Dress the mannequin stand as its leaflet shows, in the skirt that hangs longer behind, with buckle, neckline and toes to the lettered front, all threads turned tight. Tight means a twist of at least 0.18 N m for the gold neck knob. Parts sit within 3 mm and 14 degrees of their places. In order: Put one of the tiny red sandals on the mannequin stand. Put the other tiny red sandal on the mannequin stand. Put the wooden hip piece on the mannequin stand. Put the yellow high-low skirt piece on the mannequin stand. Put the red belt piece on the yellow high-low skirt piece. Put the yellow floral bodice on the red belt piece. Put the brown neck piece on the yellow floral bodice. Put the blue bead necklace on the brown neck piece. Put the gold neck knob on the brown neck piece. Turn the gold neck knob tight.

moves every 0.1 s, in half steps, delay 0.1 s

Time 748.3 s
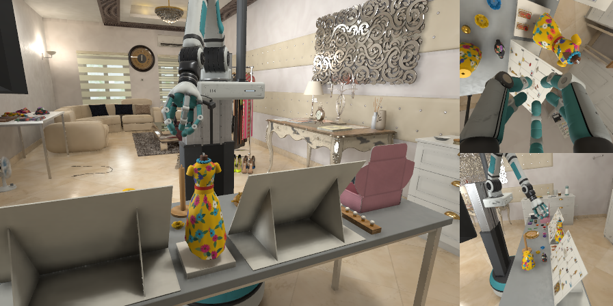C514 R462529446491584446472446420035t500475646i524492647m515520646r485521646l476492647e475390534

R472514538489480522500
R470522544492476525500
R471530542498474527500
R471540536502476527500
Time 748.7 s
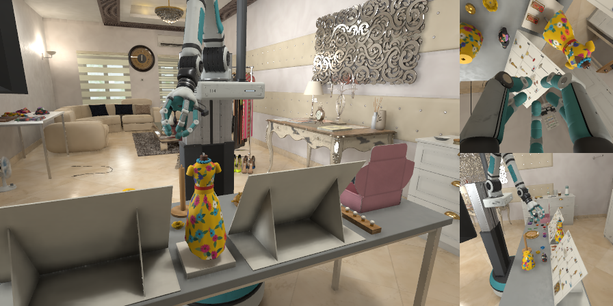C514 R457533454488579440492439421035t500475646i524492647m515520646r485521646l476492647e473391534

R474548533508476524500
R478554528515476521500
R481558522519476518500
R483564517522476515500
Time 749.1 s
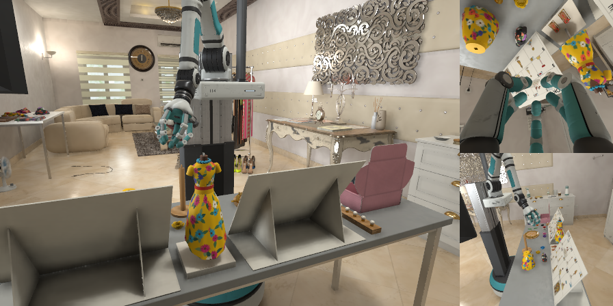C514 R451543461485580442519445419035t500475646i524492647m515520646r485521646l476492647e469396527

R483566515525476512500
R486566514526476510500
R486566514527476508500
R486568514526474506500
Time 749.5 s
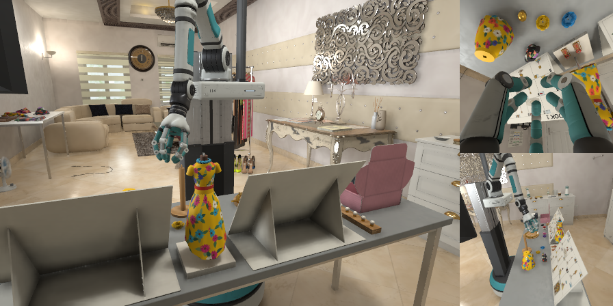C514 R448558464486588455539463416035t500475646i524492647m515520646r485521646l476492647e464404518

R484568513524474505500
R484566513524474505500
R486566514525474503500
R486568514525472501500
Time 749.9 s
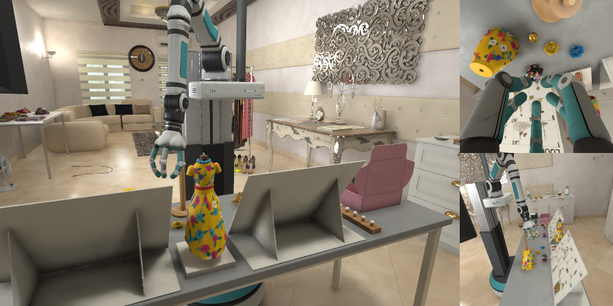C514 R445574467490595470557481420035t500475646i524492647m515520646r485521646l476492647e459415510

R486568514524472499500
R486568514522472498500
R484566513520472497500
R484562513519474495500
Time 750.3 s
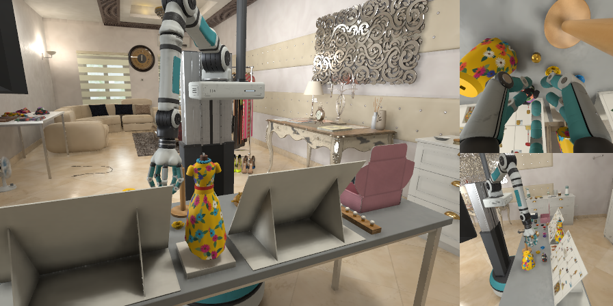C514 R442587470494599484571493430035t500475646i524492647m515520646r485521646l476492647e454429503

R487554512517478496500
R493536508512484496500
R496520505507490498500
R499508504
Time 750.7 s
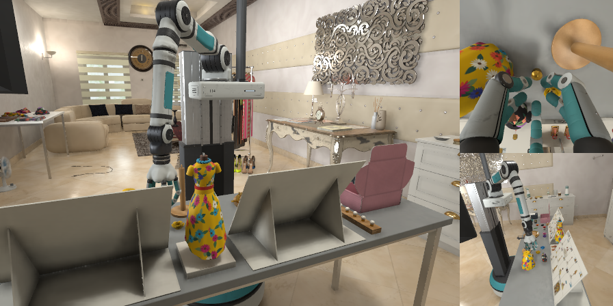C514 R439601472500600499583499445035t500475646i524492647m515520646r485521646l476492647e450441500

hold
hold
hold
R501500503
R501514503
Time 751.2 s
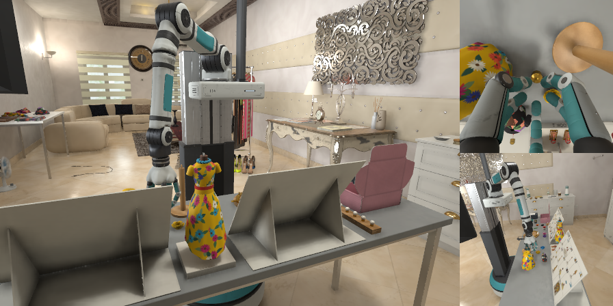C514 R439603473500600500584500446035t500475646i524492647m515520646r485521646l476492647e450442500

R499530502
R499540502
R499544502
R501542503
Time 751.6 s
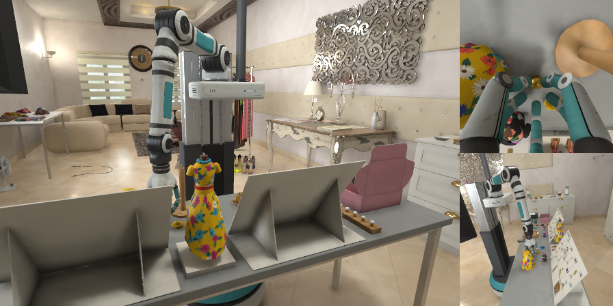C514 R439610473500600500584500446035t500475646i524492647m515520646r485521646l476492647e449448498

R501534503
R500522500
R499514502
R501508503
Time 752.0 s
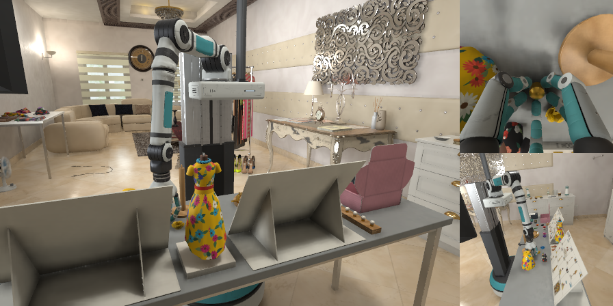C514 R439617472500600500584500446035t500475646i524492647m515520646r485521646l476492647e449455497

hold
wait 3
Rt500501500i498500500m499499500r501499500l501501500
Rt500504500i495501500m497497500r503496500l505502500
Rt500504500i495502500m497496500
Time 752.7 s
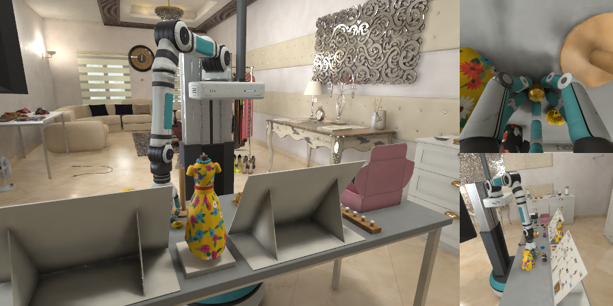C514 R439618473500600500584500446034t500475646i523492647m515520646r485520647l477493647e449456497

Rt500504500i495502500m497496500r503496500l505501500
Rt500504500i495502500m497496500r503496500l505501500
Rt500504500i499500499m497496500r503496500l505502500
Rt500501500i497501499m499498499r501498499l502501499
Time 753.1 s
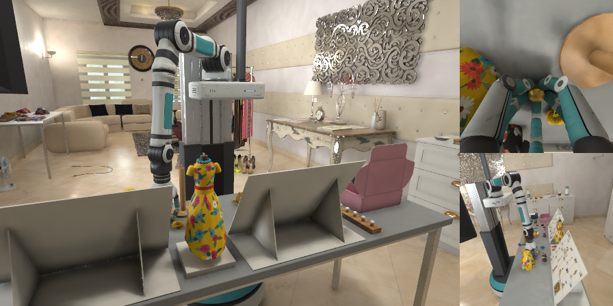C514 R439618473500600500584500446024t500480647i519494648m512516647r488516647l481494647e449456497

Rt500505497i490503495m495493495r505493495l509503495
Rt500510494i483506491m491488491r509488491l515505491
Rt500512493i480507489m489485490r511485490l518506489
Ri481507489
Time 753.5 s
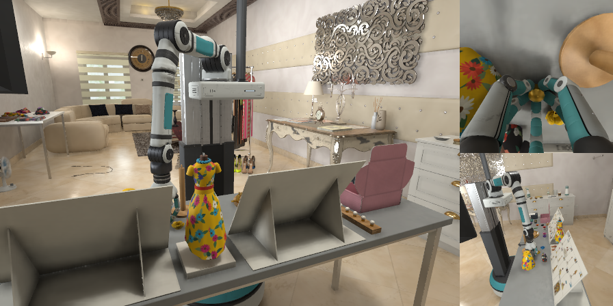C514 R439618473500600500584500446021t500481646i518494647m511515646r489515646l483495647e449457497

Rr511486490
Ri482507489l517504490
Rm490486490
hold
R499494502
R499482502
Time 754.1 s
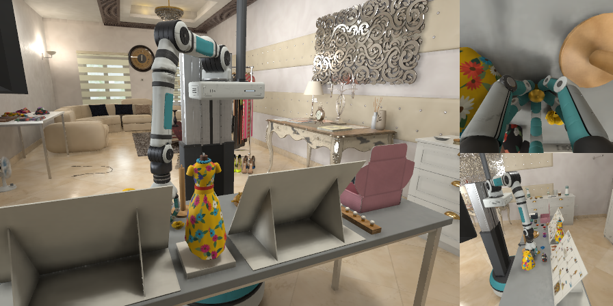C514 R439618473500600500584500446021t500482646i517494647m511515646r489514646l483495646e449456497

R501468503
R502448501500498500500
R503428499500496500500
R512416492501484498500
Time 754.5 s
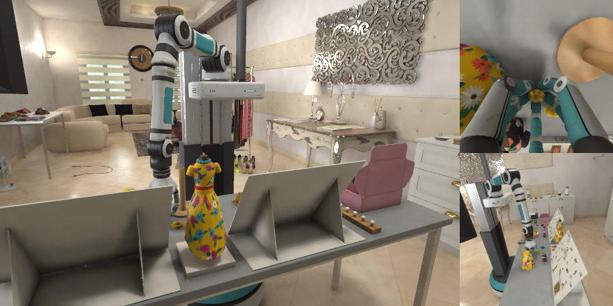C514 R439611473500600500585500447021t500482646i517494647m511515646r489514646l483495646e449450498

R521416485501472498500
R527422480500466500500
R528430479500464500500
R528434477500462500500
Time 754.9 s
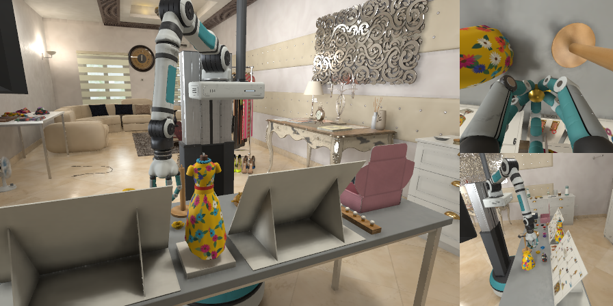C514 R443594469500600500593500463021t500482646i517494647m510515646r489514646l483495646e454434501

R528434479502462501500
R528434479500462500500
R528434479500462500500
R528434479500462500500i483508489r512487490
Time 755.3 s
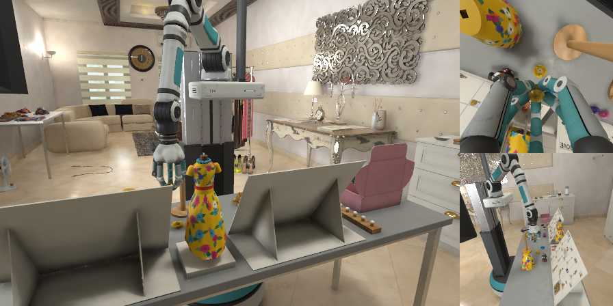C514 R449579464500600500600500491021t500482646i517494647m510515646r489514646l483495646e461423504

R528432477501464498500
R528432477501464498500
R528432477500462500500
R528434479500462500500
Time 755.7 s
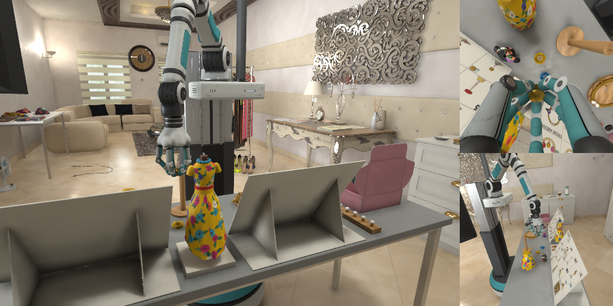C514 R455565459500600500598500519021t500482645i518494646m511515646r489515646l483495646e466414509

R528434477500462500500
R527434474500462500500
R527434474500464500500
R529440470501464498500l518503490
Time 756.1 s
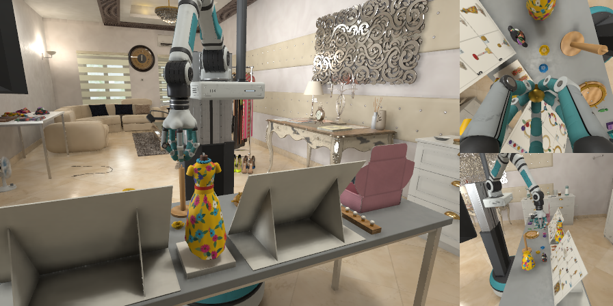C514 R461550453500600500588500547021t500482645i518494646m511515646r489515646l483495646e472407514

R531448465501462498500
R529454458500462500500
R531460454500462500500
R530466450500462500500
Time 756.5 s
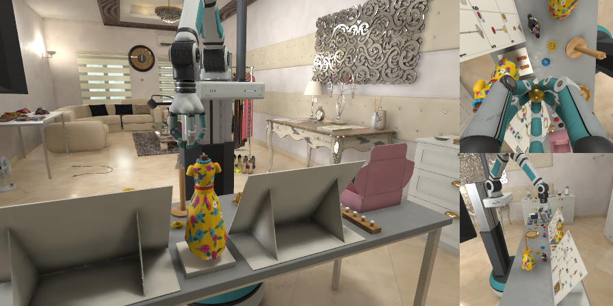C514 R468539445500600500571500570021t500482646i518494646m510515646r489515646l483494646e475404517

R533472444500464500500
R533478438500464500500
R534482436500462500500
R532484440498464499500
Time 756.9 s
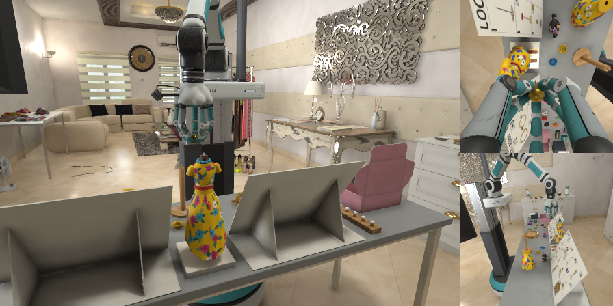C514 R475533432499600501549500587021t500482646i518494646m510515646r489515646l483494646e479408513

R527484446499470497500
R520488460499478497500
R512492475500486500500
R506494490
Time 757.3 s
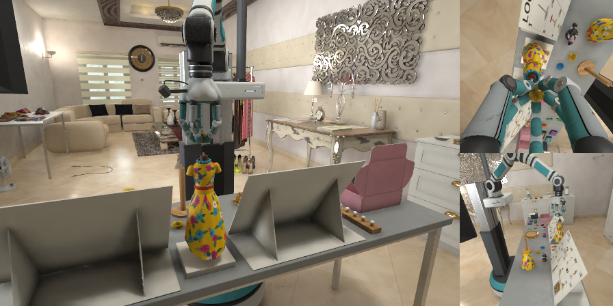C514 R481530420500600501527499596021t500482646i518494646m510515646r489515646l483494646e481414507

hold
R499498504498500499500
hold
R499498502i483509490r512488491l517504490
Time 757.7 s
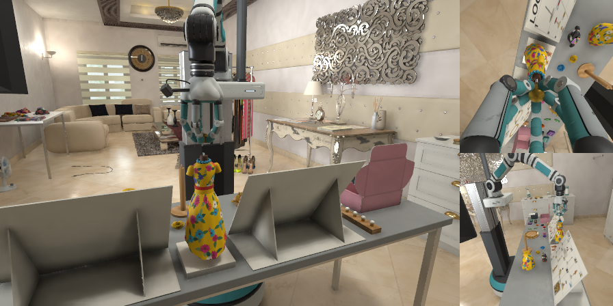C514 R482530419500600500524500597021t500482646i518494646m510515646r489515646l483494646e482415507

R499500502
R501512503
R501524503
R501526503
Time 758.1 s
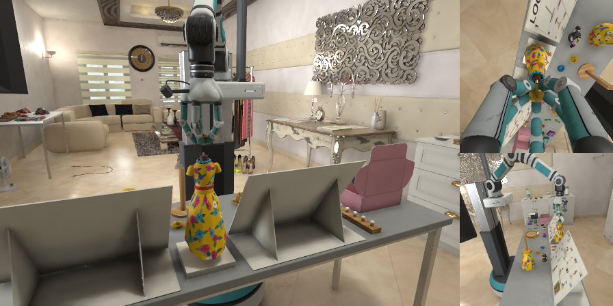C514 R482531419500600500525500597021t500482645i518494647m510515646r489515646l483495646e482416506

R499524502
R499518502
R499510502
R499508502
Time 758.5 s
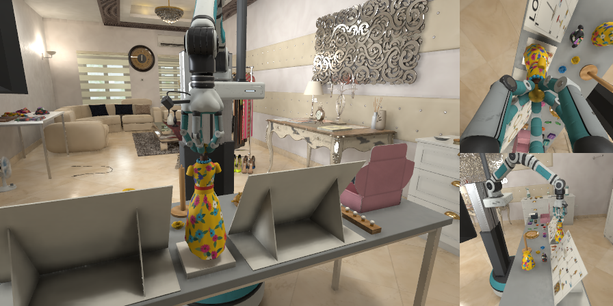C514 R482537419500600500525500597021t500482645i518494647m511515646r489515646l483495646e482418504

R499508502
hold
R499502502t500510495i483509489m491485490
hold
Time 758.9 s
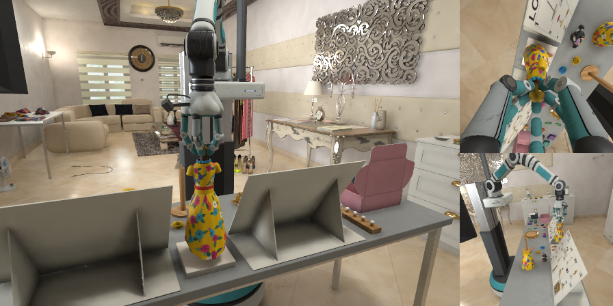C514 R482538419500600500525500597021t500482645i518494646m511515646r489515646l484495646e482419504

hold
R499502502500544500500
R499502502500586500500
R499502502500602500500
R501502503500604500500
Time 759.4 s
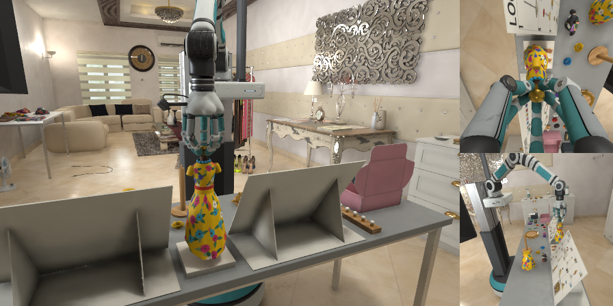C514 R482538419500600500561500579021t500482645i518494646m511515646r490515646l484495646e482419504

R501502503500604500500
R501502503500602500500
R501502503500602500500
R501502503500604500500
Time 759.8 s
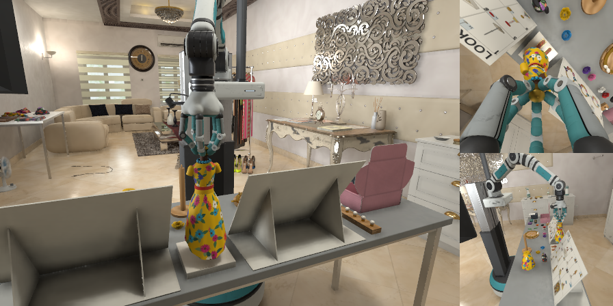C514 R482538419500600500599500514020t500482645i518494646m511514646r490515646l484495646e482419504

R501500503500604500500
R501500503500604500500
R501502503500604500500
R501500503500604500500
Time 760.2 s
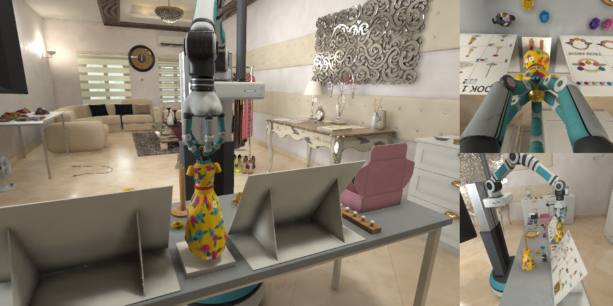C514 R482538419500600500580500440020t500482646i518494646m511514646r490515646l483495646e482419504

R501500503500604500500i483511489m489486490r511487491l517502491
R502500501498604499500
R502500501498602499500
R502500501500602500500
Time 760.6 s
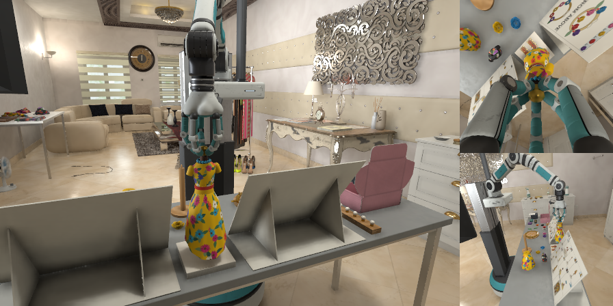C514 R482538419500600500515500401020t500482646i518494646m510515646r489515646l483494646e482419504

R502500501500604500500
R502500501500604500500
R502500501498604499500
R502500501498604499500
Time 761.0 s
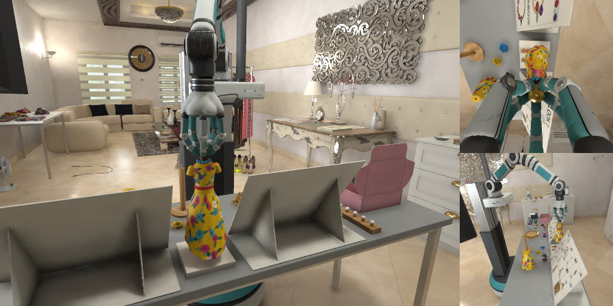C514 R482538419500600500442500419020t500482646i518494646m510515646r489515646l483494646e482419504

R502500501500604500500
R502500501500604500500
R502500501498602499500
R500500500498602499500
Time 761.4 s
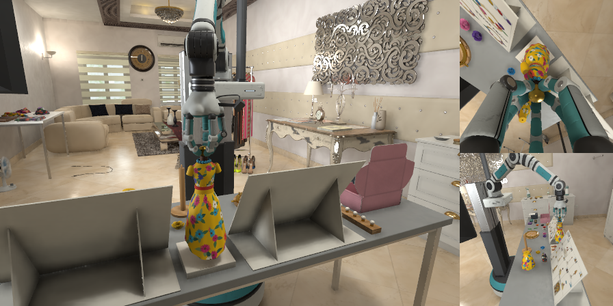C514 R482538419500600500401500483021t500482646i518495646m510515646r489515646l483494646e482419504

R500500500500604500500
R500500500500604500500i483509489m491484490l517504490
R500500500500604500500
R500500500498604499500
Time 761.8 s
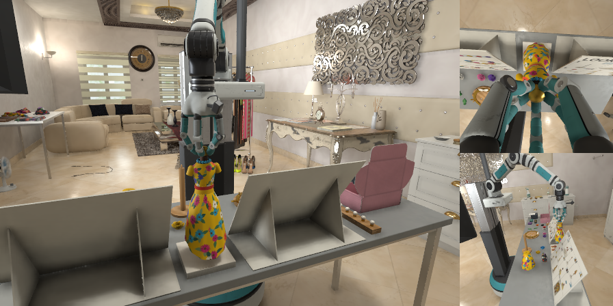C514 R482538419500600500418500557021t500482645i518495646m510515646r489515646l483495646e482419504

R500500500497604501500
R499500502500596500500
R499500502500560500500
R499500502500522500500
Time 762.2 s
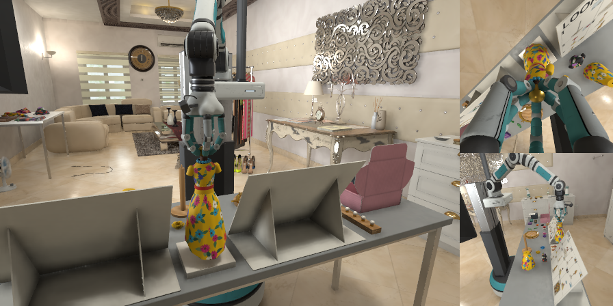C514 R482538419500600500475500597021t500482645i518494646m511515646r489515646l483495646e482419504

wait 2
Rt500505498i491505496m495492496r507493496l509502496
Rt500501500i499500500m500499500r500499500l501500500
Rt500499500i501500500m500501500r500501500l499500500
Rm500500499r500500499
Rt500499499i501500499m500500499r500500499l500500499
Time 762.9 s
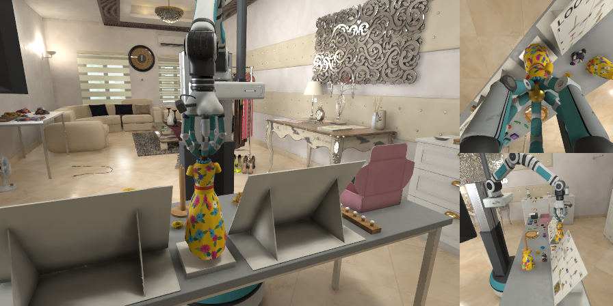C514 R482538419500600500480500598024t500481646i519494647m512517647r488516647l482495647e482419504

Rm501500499r500501499l499499499
Rt500497500i503499500m502502500r498502500l497499500
Ri503499500r498503500l497498500
Rl498499500
Rt500499500m501501500l498499500
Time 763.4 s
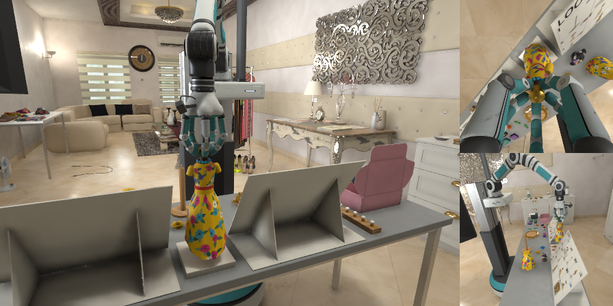C514 R482539419500600500479500598029t500478646i522493646m513518646r487518646l479494646e482419504

R499498502500476500500t500499500m501501500
R499498502500436500500
R501498503500408500500t500499501l499499501
R501498503500400500500t500499501r500500501
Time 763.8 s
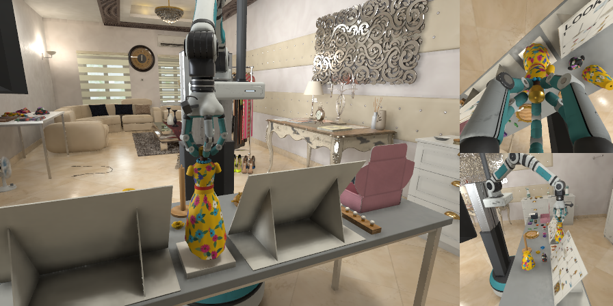C514 R482539419500600500458500591032t500477646i523493646m514519646r486520646l478493646e482419504

R499498502500398500500
R499498502500398500500
R499498502500398500500
R499498502500398500500
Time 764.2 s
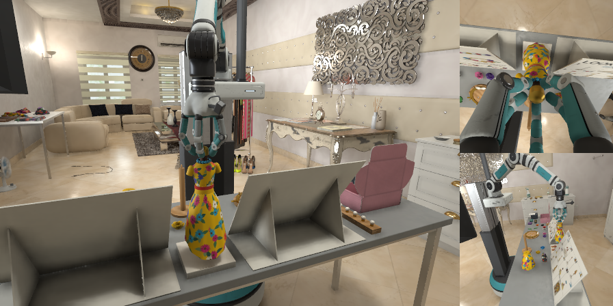C514 R482539419500600500407500536033t500476647i523493646m514519646r486520647l477492647e482419504

R499498502501398498500
R499498502501398498500
R499498502500398500500
R499498502500398500500
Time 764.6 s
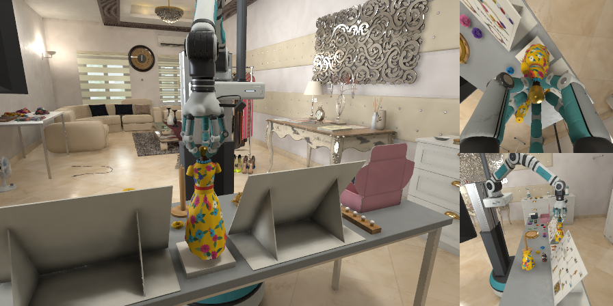C514 R482539419500600500408500460032t500476647i523493646m514519646r486520647l477492647e482419504

R499498502500398500500
R499498502500398500500
R499498502500398500500
R499498502500398500500
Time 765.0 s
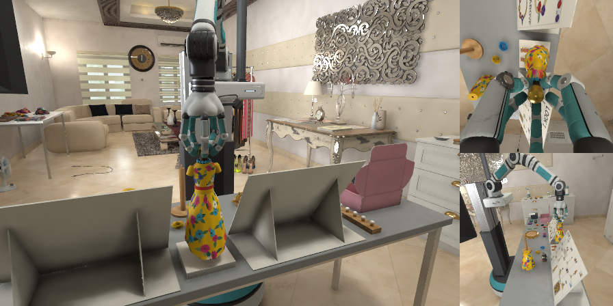C514 R482539418500600500462500407032t500476647i523493646m514519646r486520647l477492647e482419504

R499498504500398500500
R499498504500398500500
R499498502500398500500
R499498502500398500500
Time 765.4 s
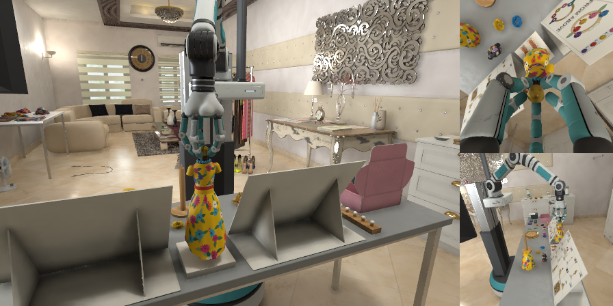C514 R482539419500600500538500408032t500476647i523493646m514519646r486520647l477492647e482419504

R501498503500398500500
R501498503500398500500
R499498502500398500500
R499498502500398500500
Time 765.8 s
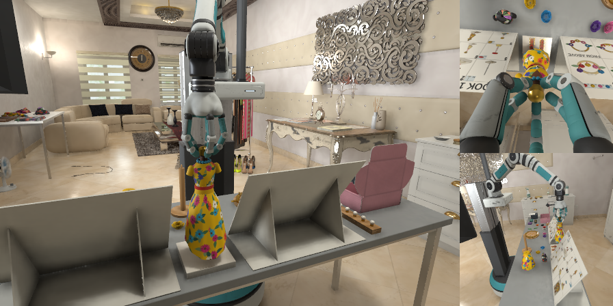C514 R482539419500600500592500461032t500476647i523493646m514519646r486520647l477492647e482419504

R499498502500398500500
R499498502500398500500
R499498504500398500500
R499498504500398500500
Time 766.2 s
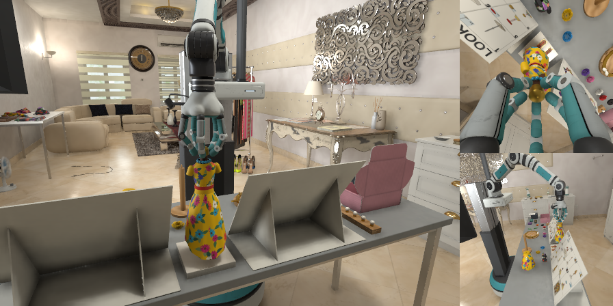C514 R482539418500600500593500537032t500476647i523493646m514519646r486520647l477492647e482419504

R499498502500398500500
R499498502500398500500
R499498502500420500500
R499498502498462499500
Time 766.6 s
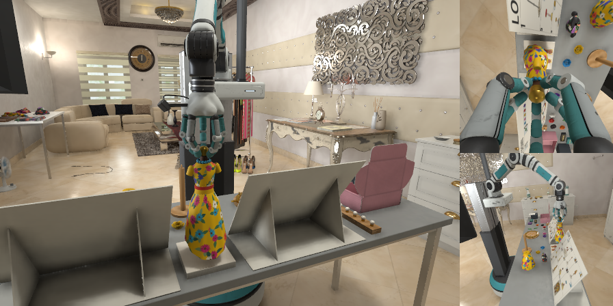C514 R482539419500600500541500591032t500476647i523493646m514519646r486520647l477492647e482419504

hold
R499498502500500500500
hold
R501498503
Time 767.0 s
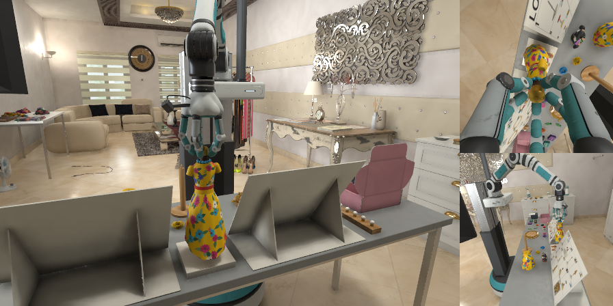C514 R482539418500600500524500597032t500476647i523493646m514519646r486520647l477492647e482419504

hold
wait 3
R499496504t500504500i497501500m498498500r503496499l504502499
R499494504t500505500i496501500m497497500r503495499l505502499
Rt500505500i496501500m497497500r503496500l505502500
